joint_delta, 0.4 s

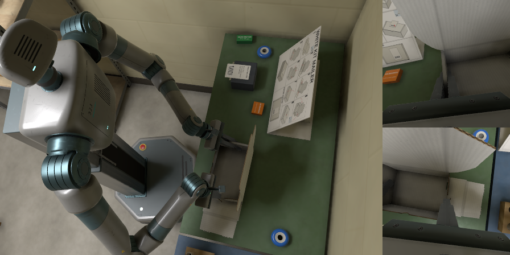R joints 6 34 -32 122 23 -95 59, 450 -246 85, 23 0 -97, -28 -96 -6, 0. L joints 16 15 -62 96 -17 -59 53, 553 -21 32, 71 -21 -68, -30 -95 -3, 9. Torso joints 911. Camera 573 -473 1483, -15 36 -92, 98 -3 -17

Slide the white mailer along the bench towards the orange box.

R516558538509562474484500 L504506499505502489492491
